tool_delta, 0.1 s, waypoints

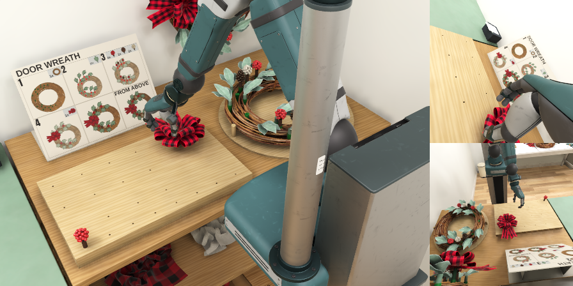R -167 793 1021, 9 99 14, -86 0 51, 52, tips 16 13 125, 24 80 126, 7 81 126. Base. Camera 940, -2 64 77, 100 3 0

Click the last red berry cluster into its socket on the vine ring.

R566502489498502488501t500500500i500500500m500500500 B501500500
